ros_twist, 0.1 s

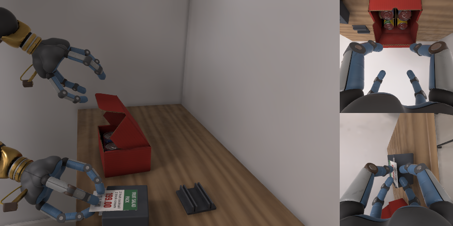R 550 -379 77, 85 -43 -31, 12 73 -68, 32, tips 0 -26 179, 25 0 178, 0 26 179, -26 0 179. L 567 -82 298, 79 1 -62, -44 71 -55, 108, tips 0 63 179, 63 0 179, 0 -65 179, -63 0 179. Base. Camera 545 -928 532, 31 88 -37, 95 -31 6

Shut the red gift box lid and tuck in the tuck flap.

right_twist: {linear: {x: 0.000, y: 0.000, z: 0.000}, angular: {x: 0.00, y: 0.00, z: 0.00}}
right_gripper: {position: 0.032}
right_thumb: {thumb_x: 0.000, thumb_y: 0.000, thumb_z: 0.000}
right_index: {index_x: 0.000, index_y: 0.000, index_z: 0.000}
right_middle: {middle_x: 0.000, middle_y: 0.000, middle_z: 0.000}
right_ring: {ring_x: 0.000, ring_y: 0.000, ring_z: 0.000}
left_twist: {linear: {x: 0.058, y: -0.005, z: 0.046}, angular: {x: 0.04, y: 0.69, z: -0.04}}
left_gripper: {position: 0.106}
left_thumb: {thumb_x: 0.000, thumb_y: 0.000, thumb_z: 0.000}
left_index: {index_x: 0.000, index_y: 0.000, index_z: 0.000}
left_middle: {middle_x: 0.000, middle_y: 0.000, middle_z: 0.000}
left_ring: {ring_x: 0.000, ring_y: 0.000, ring_z: 0.000}
cmd_vel: {linear: {x: 0.000, y: 0.000}, angular: {z: 0.00}}
